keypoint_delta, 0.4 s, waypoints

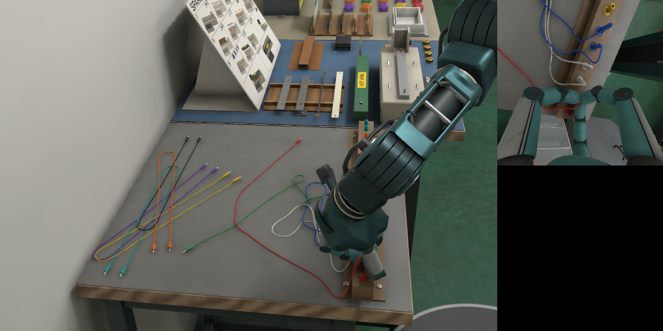R 147 637 710, 28 92 28, 94 -20 -28, 0, tips 0 -8 136, 6 3 136, -9 5 135. Base. Camera 677, -3 54 84, 100 6 0

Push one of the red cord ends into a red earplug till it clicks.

R521471521456516450449522453t500513490i486491486m517490485 B500500500
